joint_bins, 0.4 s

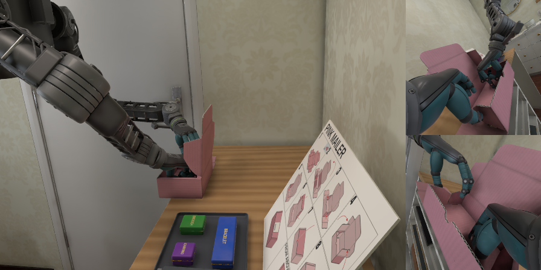R joints 60 25 -118 94 -14 -47 111, 461 2 834, 20 18 -96, 89 38 26, 0, tips 21 44 80, 18 46 124, 6 44 75, -10 40 66. L joints -1 21 -13 90 84 -54 -77, 469 120 881, 18 -45 -88, -40 78 -48, 47, tips 14 -13 124, 21 -75 125, 4 -76 125, -12 -76 121. Torso joints 659. Base. Camera 535 -976 1283, -1 96 -28, 100 -1 -7

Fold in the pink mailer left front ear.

128 128 128 128 129 128 128 0 128 128 128 127 130 128 128 128 128 128 128 128 154 126 109 106 131 93 155 119 128 126 128 128 128 128 128 128 128 128 128 128 128 128 128 128
